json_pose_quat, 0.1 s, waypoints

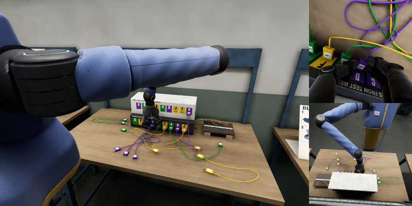R 801 -227 49, 28 4 -96, -33 94 -6, 17, tips 0 -17 175, 15 24 178, -15 21 178. Base. Camera -221 -562 667, 88 27 -38, 29 -96 -2
{"arm": {"position": [0.801, -0.227, 0.049], "rotation": [0.143, -0.170, 0.975, -0.004], "gripper": 0.017, "thumb": [0.000, -0.017, 0.175], "index": [0.015, 0.024, 0.178], "middle": [-0.015, 0.021, 0.178]}, "base": [0.000, 0.000, 0.000]}

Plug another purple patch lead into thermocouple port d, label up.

{"arm": {"position": [0.801, -0.225, 0.047], "rotation": [0.147, -0.153, 0.977, -0.009], "gripper": 0.022, "thumb": [0.000, -0.020, 0.175], "index": [0.015, 0.026, 0.178], "middle": [-0.015, 0.022, 0.178]}, "base": [0.001, 0.000, 0.001]}
